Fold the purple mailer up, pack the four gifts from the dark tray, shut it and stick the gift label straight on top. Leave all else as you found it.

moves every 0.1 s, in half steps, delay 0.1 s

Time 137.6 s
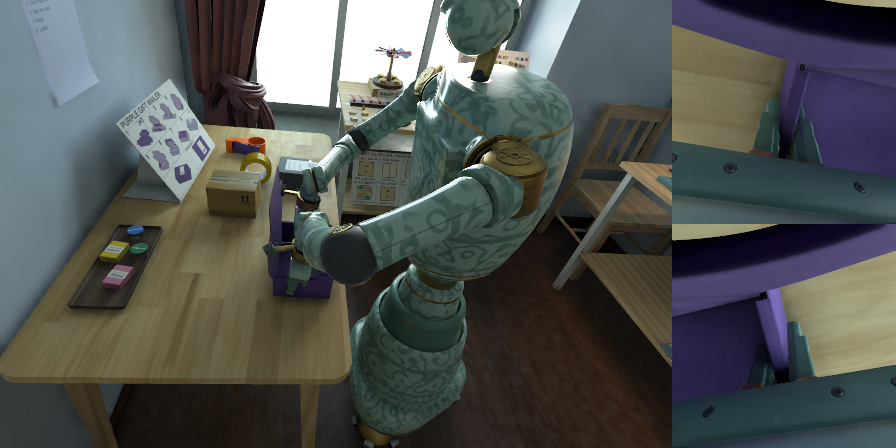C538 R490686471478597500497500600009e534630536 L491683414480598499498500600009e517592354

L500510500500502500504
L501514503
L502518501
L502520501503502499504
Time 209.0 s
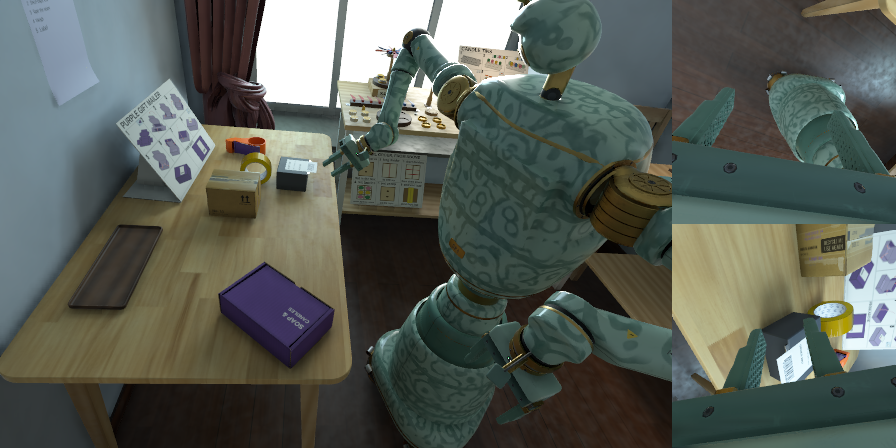C538 R514654530421561498440421494039e573557562 L583644332489599513468484594093e655574299

R490508602496508526500
R483516598495508523500
R484538575497506517500
R489554547498504511500
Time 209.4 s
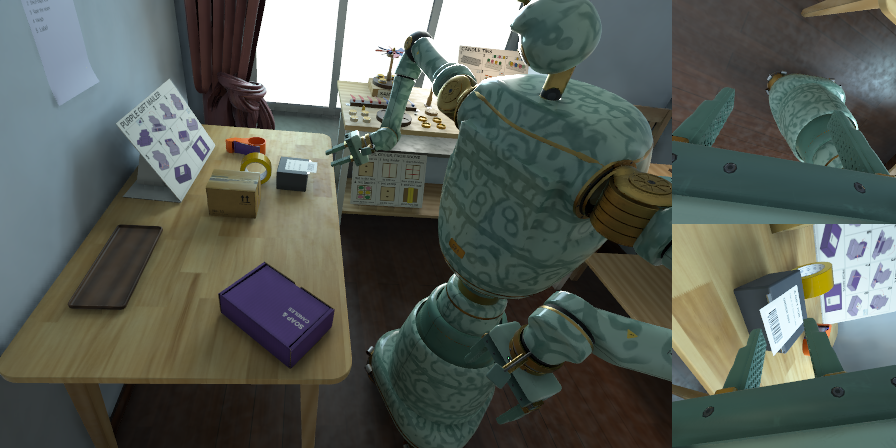C538 R511657551411545501455411500039e572564563 L583644332489599513468484594093e655574299

R493540522
hold
hold
R501500498
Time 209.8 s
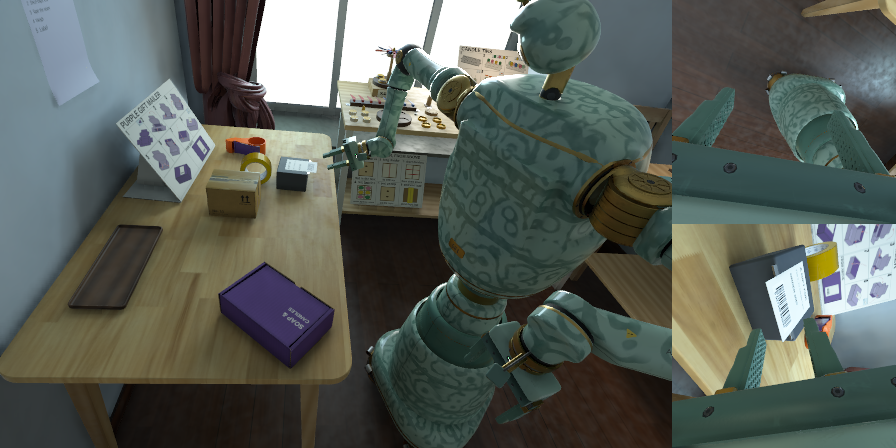C538 R510664556409542501458409501039e569569562 L583644332489599512468485594093e655574299

R500502500500502500500
hold
R491504499
R474514496500498500500
